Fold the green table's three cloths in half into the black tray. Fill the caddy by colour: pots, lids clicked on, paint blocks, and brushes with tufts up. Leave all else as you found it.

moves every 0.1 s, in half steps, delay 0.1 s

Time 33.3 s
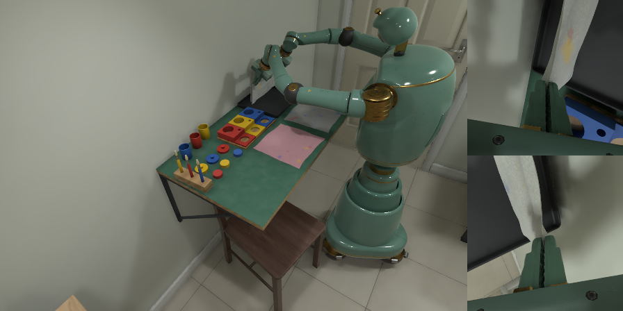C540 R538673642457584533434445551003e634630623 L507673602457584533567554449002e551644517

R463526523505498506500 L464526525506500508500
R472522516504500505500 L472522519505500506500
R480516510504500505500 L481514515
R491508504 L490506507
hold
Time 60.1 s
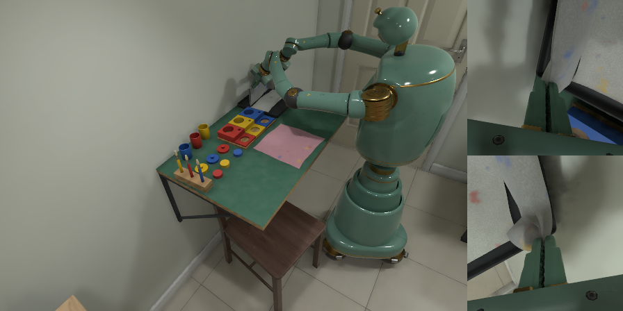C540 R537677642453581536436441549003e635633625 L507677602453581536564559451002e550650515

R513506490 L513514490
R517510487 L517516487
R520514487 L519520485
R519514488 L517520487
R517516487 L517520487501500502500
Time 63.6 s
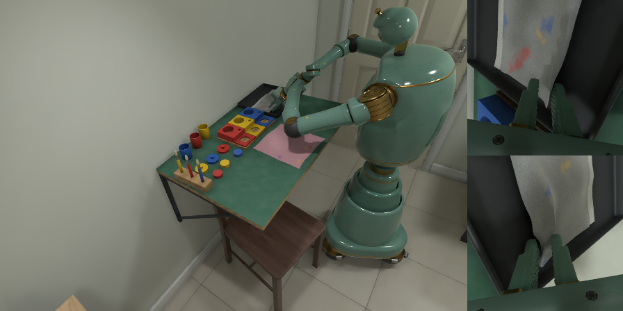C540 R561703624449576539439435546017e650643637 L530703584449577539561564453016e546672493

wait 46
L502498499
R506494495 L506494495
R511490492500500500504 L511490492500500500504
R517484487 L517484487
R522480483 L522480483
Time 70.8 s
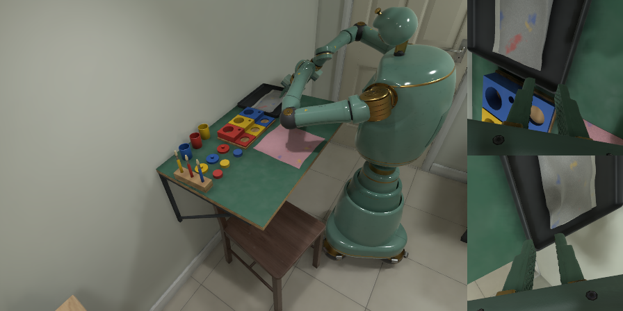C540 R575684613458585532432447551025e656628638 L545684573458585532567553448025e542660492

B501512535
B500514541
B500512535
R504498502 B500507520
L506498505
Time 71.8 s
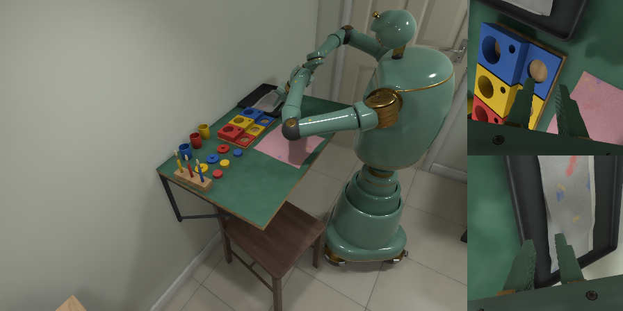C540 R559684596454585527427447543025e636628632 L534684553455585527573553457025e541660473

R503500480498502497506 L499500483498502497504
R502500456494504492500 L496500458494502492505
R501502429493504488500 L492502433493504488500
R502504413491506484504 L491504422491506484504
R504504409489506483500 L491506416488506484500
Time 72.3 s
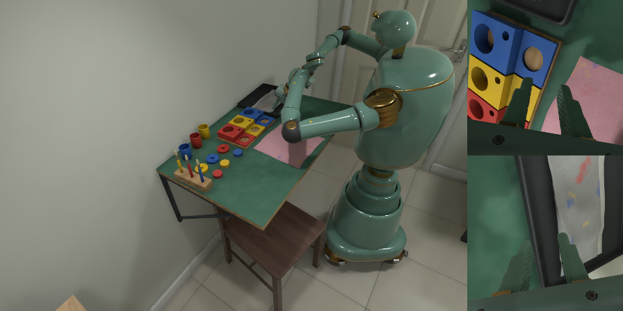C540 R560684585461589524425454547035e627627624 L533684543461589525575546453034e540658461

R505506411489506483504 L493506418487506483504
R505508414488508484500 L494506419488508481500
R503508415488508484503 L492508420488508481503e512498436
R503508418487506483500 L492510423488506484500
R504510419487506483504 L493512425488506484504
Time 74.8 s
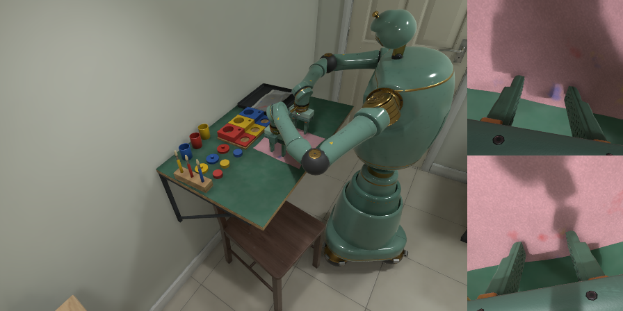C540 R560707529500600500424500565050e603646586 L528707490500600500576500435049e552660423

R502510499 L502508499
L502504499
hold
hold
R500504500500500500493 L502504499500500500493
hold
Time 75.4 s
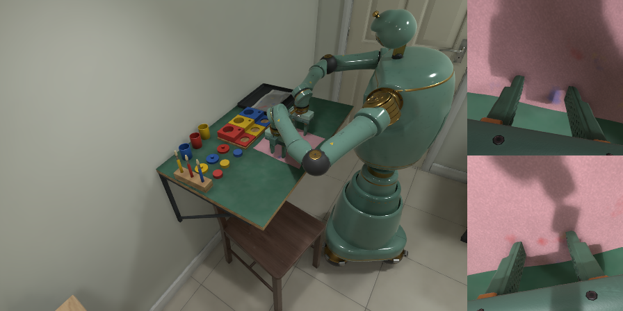C540 R560708529500600500424500565049e603647586 L528708490500600500576500435049e552660423

hold
hold
R500504500500500500495 L500504500500500500495
hold
hold
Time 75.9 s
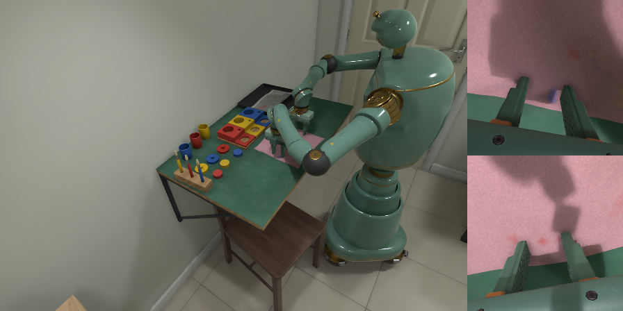C540 R560708529500600500424500565039e603647586 L529708490500600500576500435038e552660423

R500504503501500502493 L500504500502500499492
hold
R498504501500500500500
hold
R500504503500500500494 L498504501500500500495
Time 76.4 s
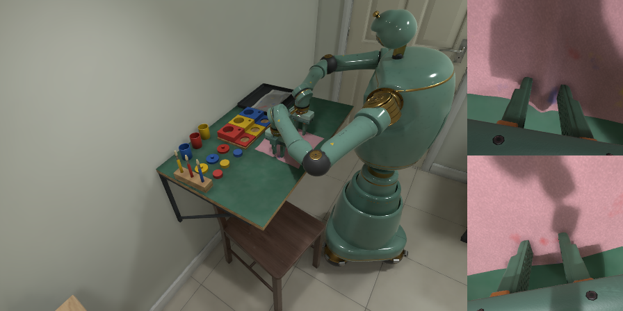C540 R560708529500600500424500565032e603647586 L529708490500600500576500435031e552660422

hold
hold
hold
R498504501501500502493 L499504498500500500493
hold
hold
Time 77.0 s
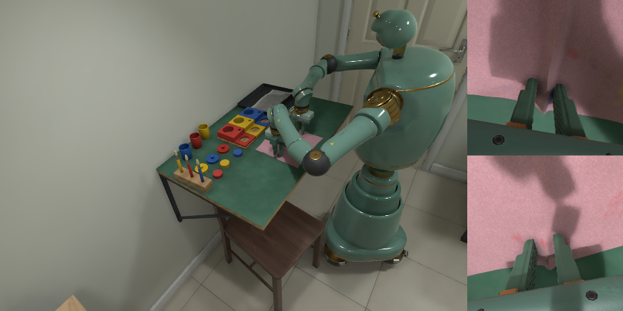C540 R560708529500600500424500565021e603647587 L529708490500600500576500435020e552660422

hold
R500504503502500499495 L500504500500500500495
hold
hold
hold
R500504503500500500493 L500504500500500500493
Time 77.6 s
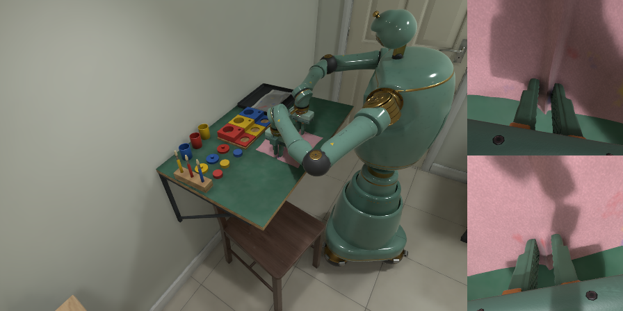C540 R560708529500600500424500565017e603647586 L529708490500600500576500435016e552660422

hold
hold
hold
R501504502500500500497 L499504498500500500497
hold
R500504503500500500503 L499504498500500500504
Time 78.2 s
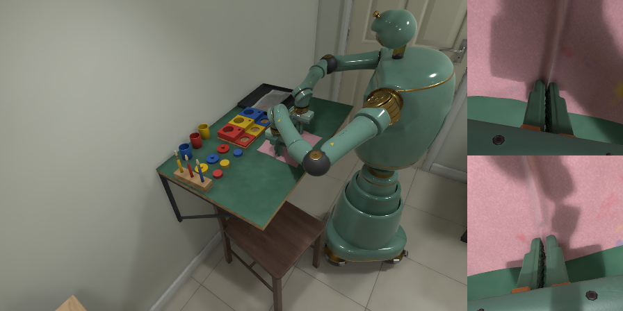C540 R560708529500600500424500565005e603647587 L529708490500600500576500435003e552660422

hold
R501504502502500499495 L498504501500500500495
hold
hold
hold
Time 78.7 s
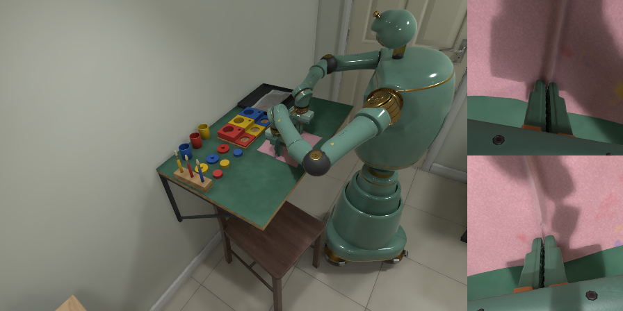C540 R560708529500600500424500565003e603647586 L529708490500600500576500435002e552660422

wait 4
R501492502 L499492498
R501480502 L499480498
R501466502 L500464500
R503456500 L502454499
R502450499 L502452499
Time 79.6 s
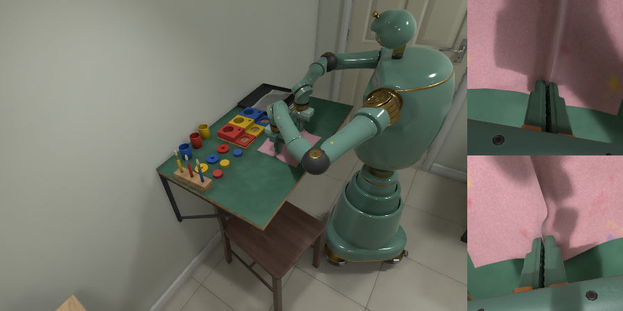C540 R560703529500600500424500565003e603644587 L528703490500600501576501435002e552658422

R502450499 L502452499
R500452500 L500452500
R501452502 L501452502
R503452500 L503452500
R503452500 L502452499
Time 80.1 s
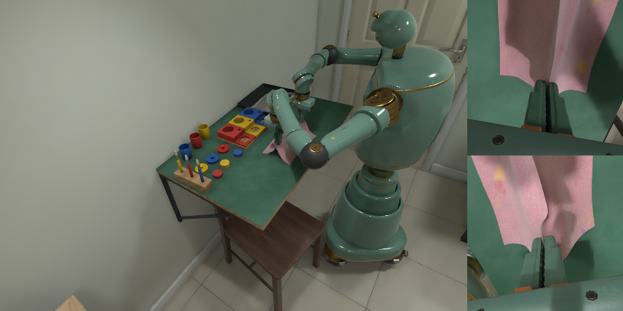C540 R560690529500600500424500565003e603635587 L528689490500600501576501435002e550652423

R503452500 L502452499
R502452503e504478502 L502450503
R507448512 L505448514497498500500
R513446523 L508446524
R517452532 L514450535e485458529
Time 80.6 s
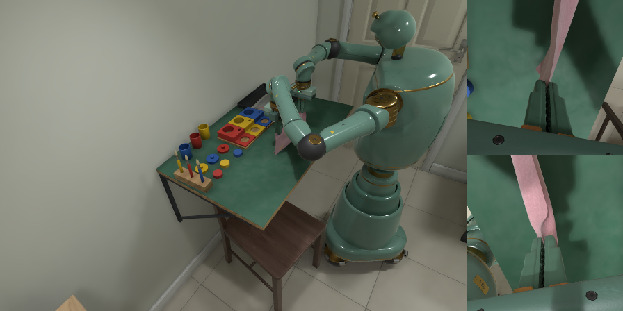C540 R561674531500600500424500565003e605625589 L529674493500600500577500436002e547642427

R521460537 L517460539e486456531
R523472543501498502500 L520472545501500502500e487466530
R523486550502498503500 L522484551502498503500e485484537
R526492561504498502500 L526490558502498503500e482492546
R529494568504498502500 L531494567502498503500e483488553
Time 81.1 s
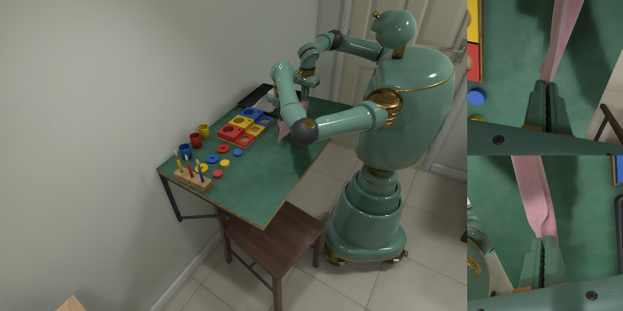C540 R566668542498600501423498564003e609621598 L534668504499600501577501436002e544635435

R531492577504498502500 L534494575502498503500e483486561
R532494581504498502500 L537494578504498505500e485488569
R531496584504498502500 L536496581505498504500e487492572
R528496587504498502500 L533496583504498502500e490492573
R524498585504498502500 L528496579502498503500e494492575
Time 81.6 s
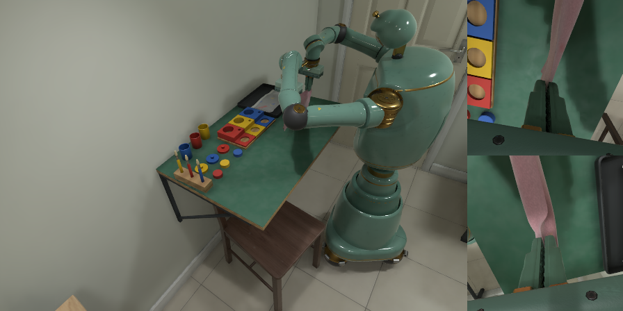C540 R574667564495600504422494562003e621620616 L543667525496600503578505438002e540632452

R519498581502498503500 L524496577504498505500e499496574
R511496577504498505500 L515498576505498506500
R504498575506498505500 L506500574508500507500
R497498578509500508500 L498500577509500508500
R489498581509500508500 L492498582508500511500
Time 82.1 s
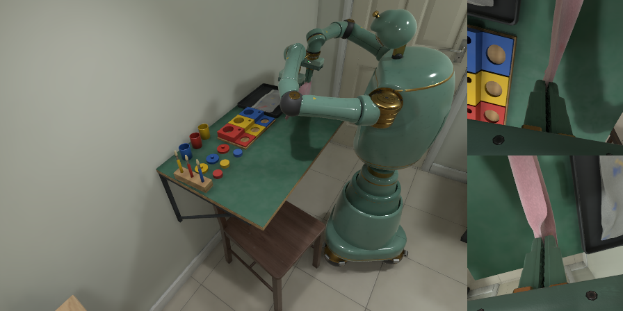C540 R578667585491599507421488560003e635620629 L547666546491599507579511439002e540630472

R484498585509500508500 L485498587508500511500
R480498586508500511500 L479498589511500512500
R475498582508500511500 L471500585511500512500
R468498577508500511500 L465500579510500513500
R461498567508500511500 L458500570510500513500e522526559
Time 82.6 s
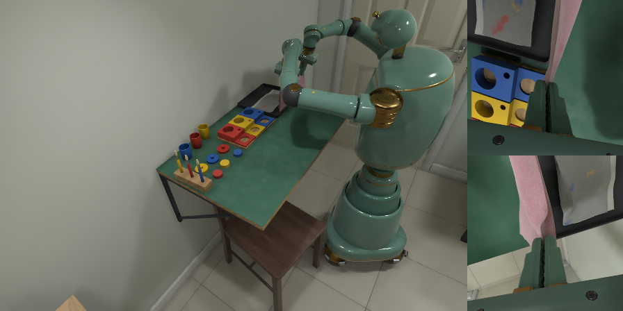C540 R572666609482597514423477559003e645620634 L542666569482597513577522441002e544633491

R455500560508500511500 L453500561510500513500
R449500552510500513500 L448500554511500514500
R445502547512500516500 L445502550515500516500e517530532
R446506544513500517500 L444506548515502516500
R446510544513500517500 L444510545513500517500
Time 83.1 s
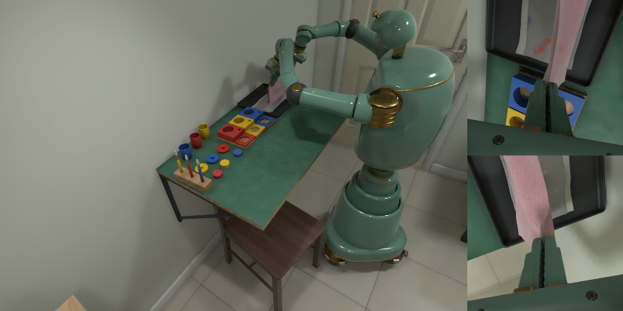C540 R558667626470592524426462556003e643623634 L528667586470593523573538443002e551640506

R447512543512500519500 L446512544515500519500
R450512540511500517500 L449512542515500519500
R454512535511500514500 L452514536512500516500
R459516529510500513500 L456516531510500513500
R464518522508500511500 L464518525508500511500
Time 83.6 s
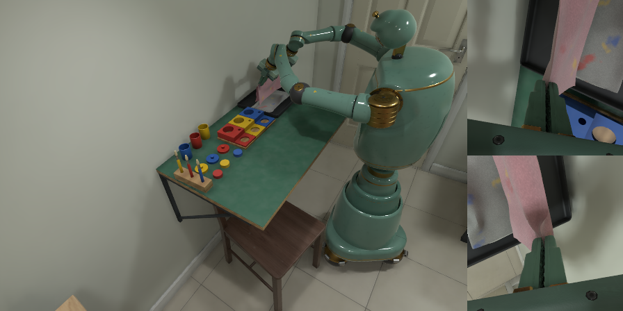C540 R545671637458585533432447551003e639629633 L515671597458585532567553448002e556642512

R471518517506500511500 L470518520507500510500
R478514511504500509500 L477516513506500508500
R486510508504500505500 L483512508
R494504502 L492506503502500503500
R499502498
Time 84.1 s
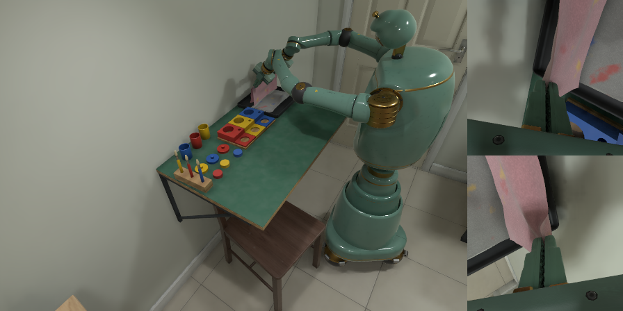C540 R540675640454581536435442549003e637632632 L510675601454581535565558451002e558643514

hold
hold
hold
hold
hold
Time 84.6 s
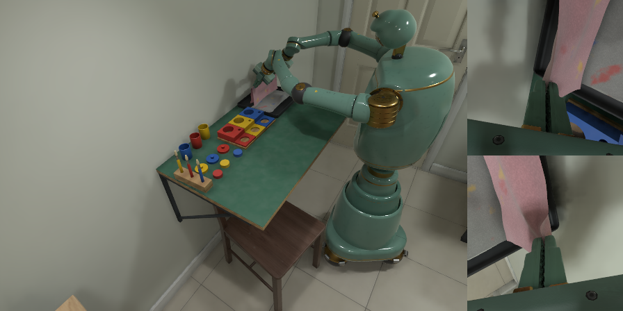C540 R540675640454581536435442549003e637632632 L510675601453581536564559451002e557644514

R500498497
hold
R502498499
R502498499500500503500
hold
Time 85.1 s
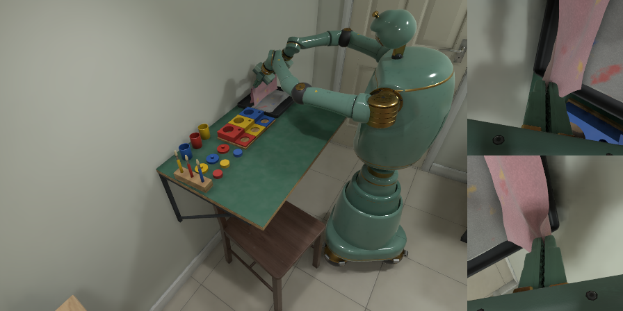C540 R540675640453581536436441549003e637632632 L510675601453581536564559451002e557644514

R502498499500500500500
hold
hold
hold
hold
hold
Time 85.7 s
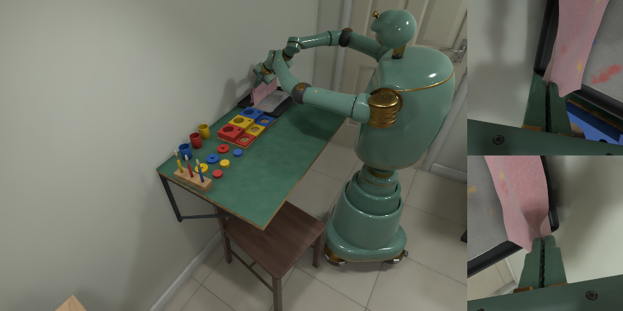C540 R540675640453581536436441549003e637632632 L510675601453581536564559451002e557644514

hold
R505502496 L505502496
R510506493 L510508493
R517512489 L513512488
R520514487 L516514485
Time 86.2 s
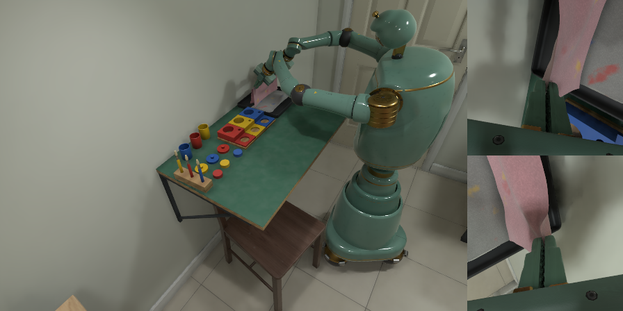C540 R542677639453581536436441549003e638633633 L511677599453581536564559451002e556646511

R519516485 L519516485
R519516485 L519518485
R517518487501500502500 L519518485
R517518487e514516509 L519520485501500502500
R517518487501500502500 L517520487
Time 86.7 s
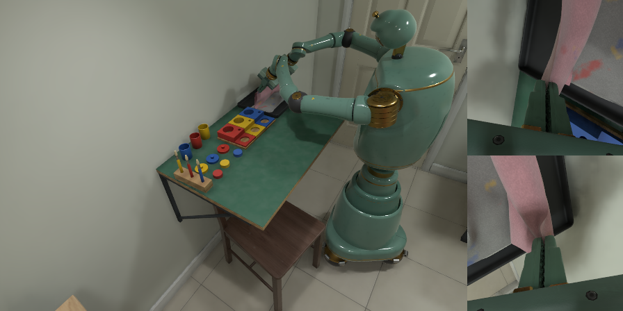C540 R547682635453580536436441549003e642635636 L516682595453580536564560451002e552652506

R517518487 L517520487
R517520487501500502500 L517518487501500502500
R517520487 L517518487
R517518487501500502500 L517520487
R517518487 L517520487
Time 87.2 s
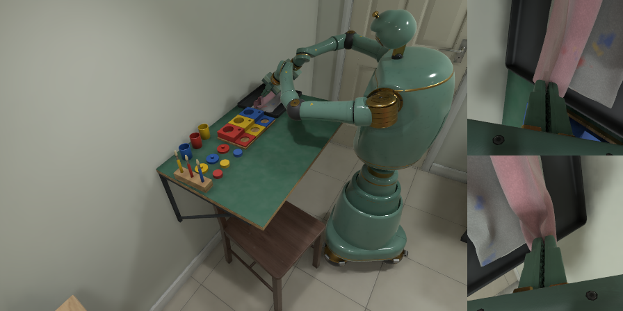C540 R551687631452579537437439548003e645638637 L521687592452579537563561452002e550657501

R517518487501500502500 L517520487501500502500
R517520487 L517520487
R519520488501500502500 L517518487501500502500
R519520488 L517518487
R517518487501500502500 L516518488501500502500
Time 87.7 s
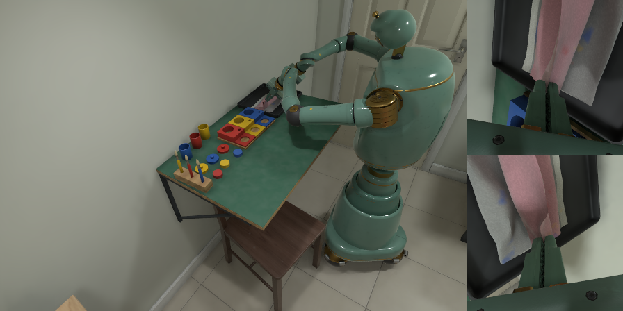C540 R555692628451579537438438548003e647640638 L525692589451578538562562452002e550660498

R517518487 L516520488
R517518487501500502500 L517522487e496510485
R517520487 L517520487501500502500
R517520487501500502500 L517518487
R516518488 L517518487
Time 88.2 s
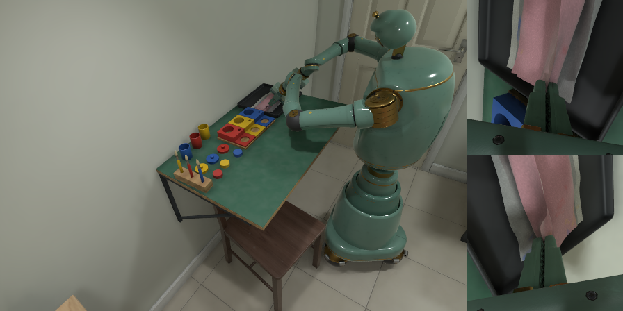C540 R560698624450578538438437547003e650643639 L530698585450577539562563453002e549665493

R516516488501500502500 L516518488501500502500
R514516489 L514516489
R511512492501500502500 L511512492
R508508494 L508508494
L505504496
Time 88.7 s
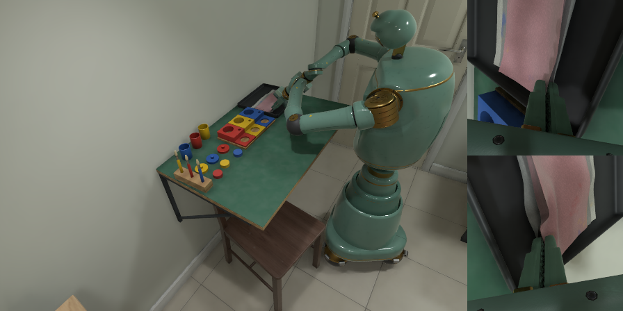C540 R563702622449577539439436547003e651645640 L533702583449577539561564454002e549668491

R502502499
hold
hold
R502496499500500500515 L500496500501500502514
R502492499500500500514 L500494500
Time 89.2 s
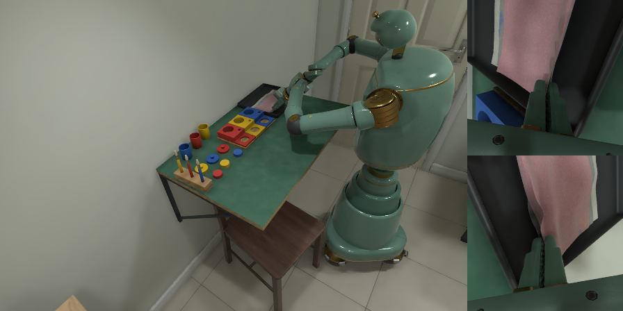C540 R564702622449577539439436547018e651645640 L533702582449577539561564454016e549668491

hold
L502496499
R505494496 L506492495
R511488492 L511488492
R517482487501500502504 L517482487500500500504
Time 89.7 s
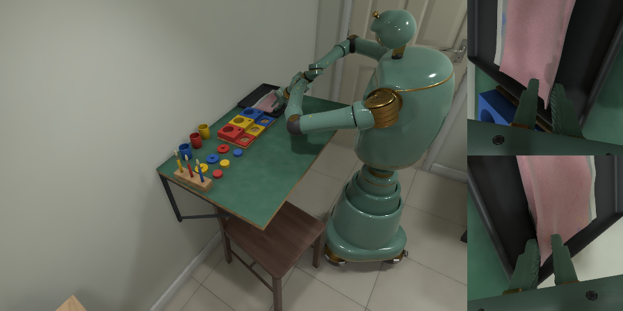C540 R564701621449577539439436547017e651645640 L534701582449576539561565454016e549668490

R522476486 L521478484
R523474485499500498500 L522476483499500498500
R522474483498500497500 L522474483498500497500
R521474481498500494500 L522474483494500495500
R522474483496502491500 L521474484492500493500
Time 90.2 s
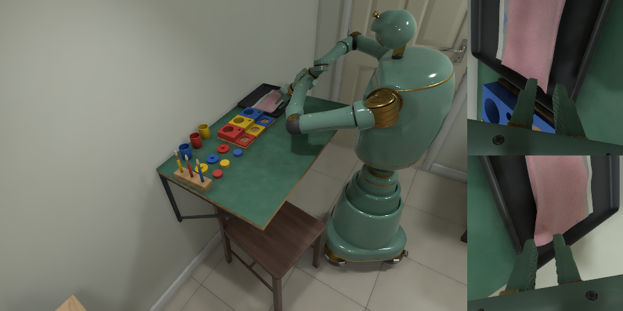C540 R570694617450578538438437547021e653640641 L540694577450578538562562452020e547665489

R521472484493502490500 L521472484494500492504
R521472484494500492503 L521472484494500492503
R521470484494500492500 L521470484493500490500
R520470487494500492500 L519470485493500490500
R517474487494500492500 L517472487494500492500
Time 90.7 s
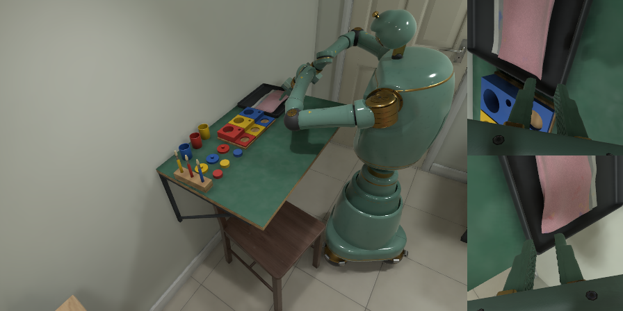C540 R576686613457584533434445551024e655635641 L545686573457584533566555449023e545658490

R514476489495500494500 L516476488495500494500
R511480492496500495500 L511480492496500495500
R508484494496500495505 L508484494496500495505
R505490496
L502496499
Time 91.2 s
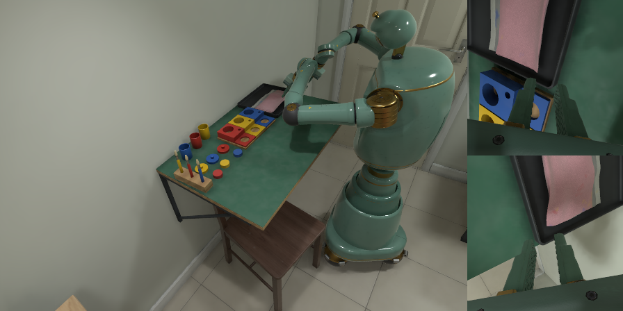C540 R578681611460587530431450553029e655632641 L548682571461587531569550447028e544653490

R502500499500500500497 L502498499500500500497
hold
hold
L500500500
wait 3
B499502500
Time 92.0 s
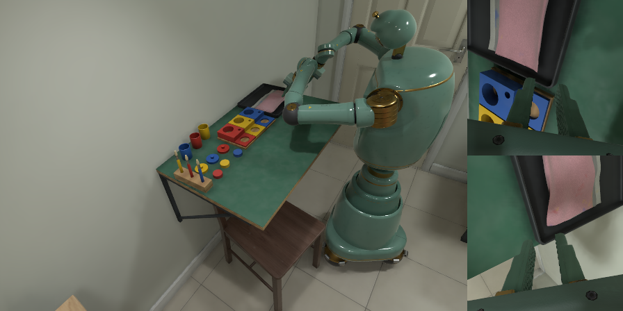C540 R578681611460587530431450553026e655632641 L548682571461587531569550447025e544653490

B495507500
B490514500
R501496494 B485522500
B481528500
B477533500
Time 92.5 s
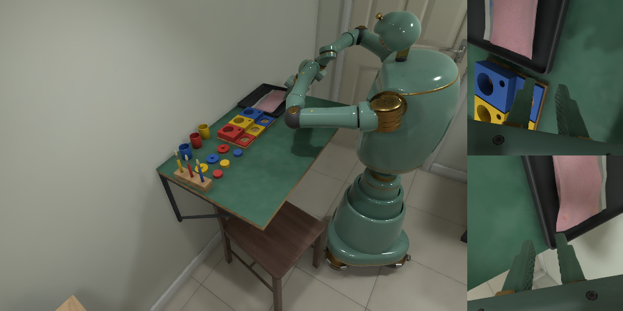C540 R579681602460587530431450553026e656632634 L548682562461587530569550447025e545653483

B474538499
B471541499
B470543500
B470543500
B471541499
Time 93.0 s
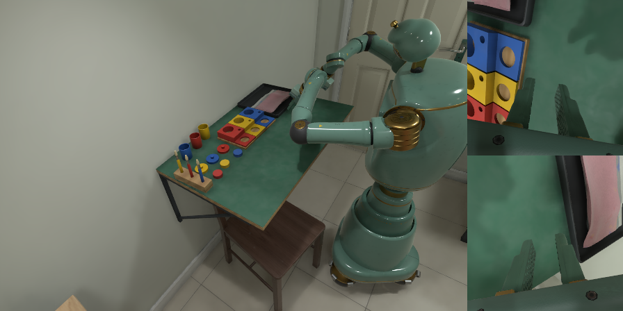C540 R581681576460587530432450553026e658632609 L550681536461587531569550447025e547653458

B473539499
B476535500
B480529500
B484523500
B489516500
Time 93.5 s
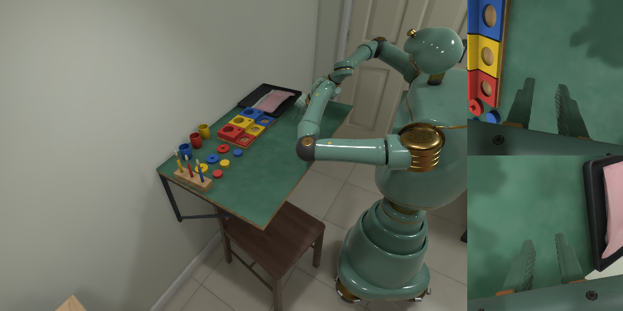C540 R583681552460587530432450553026e660632582 L552681512461587531568550447025e548653432

B494508500
B499506500
B503513500
B506525500
R496498491502500499500 B508537500
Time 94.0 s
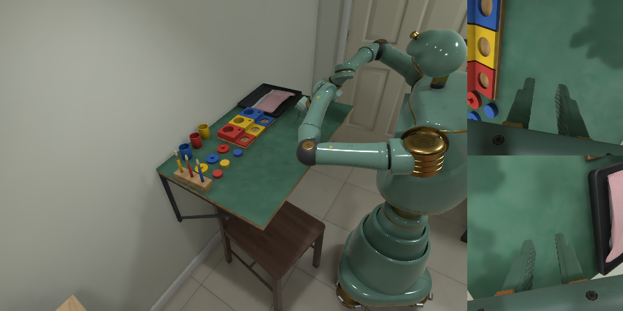C540 R581682548460587530432450554026e658632578 L550682508461587530568550447025e547653427

R497498492 B510547501
B511554501
B512559500
B513562500
B513561501
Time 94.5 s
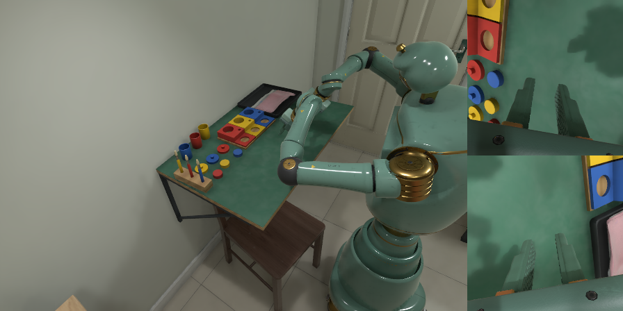C540 R559681523461587530431450553026e635632553 L528681484461587531569550447025e524653402

B512558501
B511552500
B509543500
B507533501
B504521500
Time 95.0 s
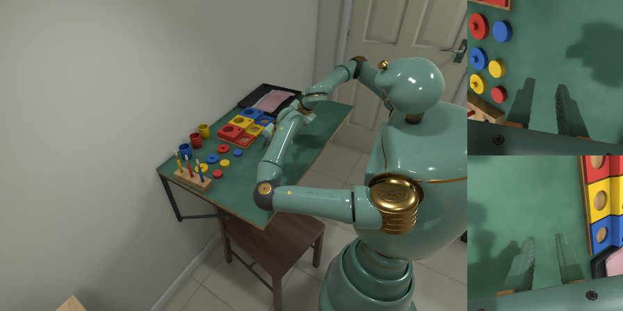C540 R540681503461587531431450553026e617632534 L510682463461587531569550447025e507653383

B502509501
B502501506
B503499515
B504500526
B506500536
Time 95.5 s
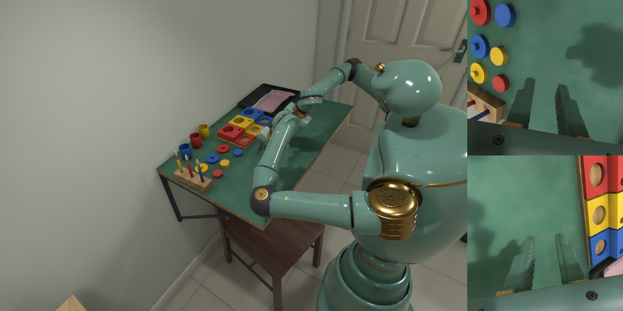C540 R535681500459587529430450551026e612632532 L506681460460587529570550449025e505653379

B508500545
B509500553
B510500560
B511500567
B512501572
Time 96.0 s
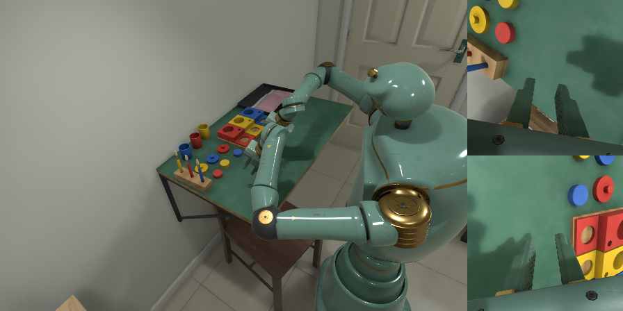C540 R510681480454587520420450534026e577632529 L490682435454587520580550466025e507653355

B514501577
B514501579
B514501580
B514501580
B514501579
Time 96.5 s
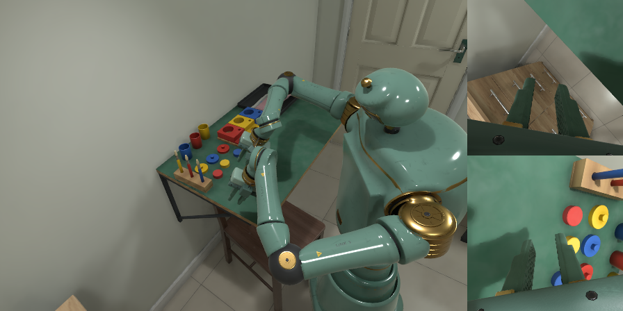C540 R484681447451587505414450509026e533632512 L478682397451587505586550491025e518653326

B513501576
B512501571
B511500566
B510500559
B509501551
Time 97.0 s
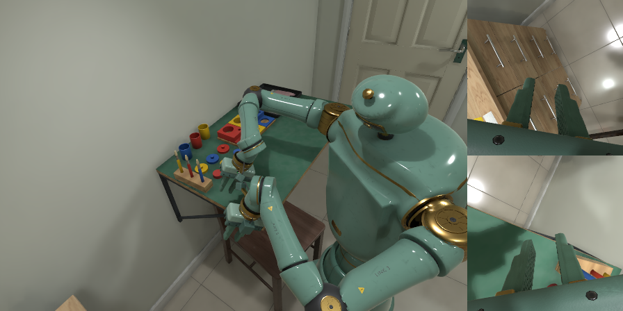C540 R471681415451587493414450488026e506632493 L477682365451587494586550512025e531653308

B508500543
B506500534
B504500523
B502500512
hold
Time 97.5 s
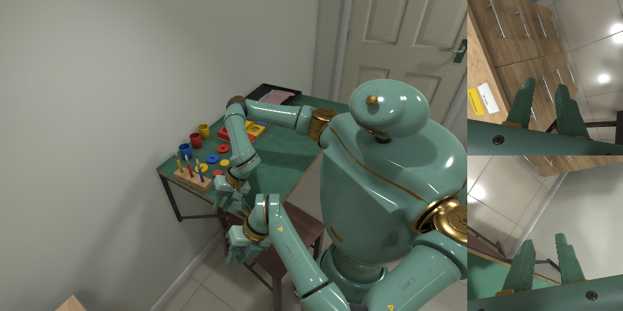C540 R467681396452587487416450477026e489632475 L480682348452587487584550523025e543653296

hold
hold
hold
R497490512497506500504
R493482528493514500500
